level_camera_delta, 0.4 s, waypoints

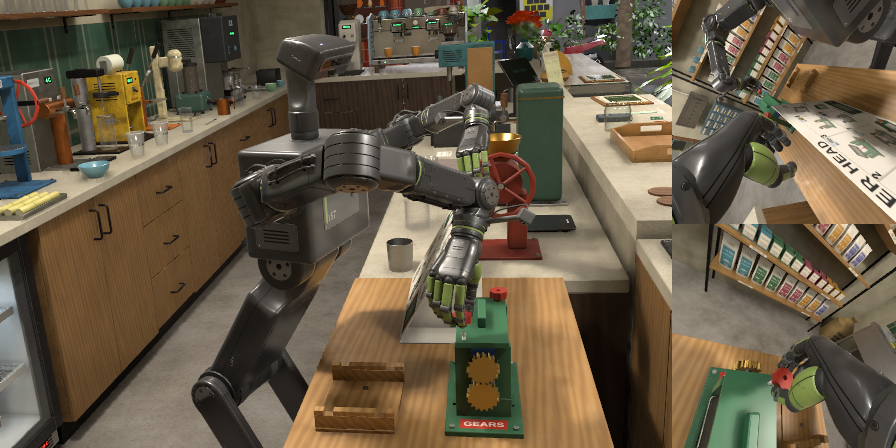R 190 554 1237, 1 100 0, -55 0 -84, 28, tips 15 27 124, 21 69 125, 4 70 126, -12 64 122, -28 67 110. L 305 446 1761, 17 97 -15, 50 5 87, 25, tips 15 -27 124, 21 -67 126, 3 -67 125, -13 -67 121, -27 -69 109. Base. Camera 767, -2 28 96, 100 7 0

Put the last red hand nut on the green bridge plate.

R502507501499500503485t501517495i500490497m501492498r500501500l500500500 L500500499500500500501t500500500i500500500m500500500r500499500l500500500 B500500500
